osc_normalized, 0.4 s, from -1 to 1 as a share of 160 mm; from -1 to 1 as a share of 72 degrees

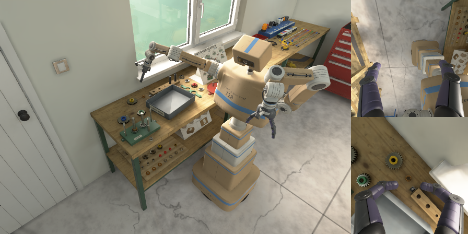R 338 -759 179, 27 -27 -93, -71 -71 0, 44, tips 0 -31 130, 0 30 130. L 329 281 366, 0 0 -100, 0 -100 0, 126, tips 0 75 146, 0 -74 147. Base. Camera 1191 579 1151, -51 -55 -66, -74 68 0

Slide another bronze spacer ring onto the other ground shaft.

[0.015, 0.000, -0.072, 0.000, 0.000, 0.000, 0.31, 0.000, 0.000, 0.000, 0.000, 0.000, 0.000, 0.001, -0.003, 0.000, 0.000, 0.000, 0.000, -1.00, 0.000, 0.000, 0.000, 0.000, 0.000, 0.000, 0.000, 0.000, 0.000]
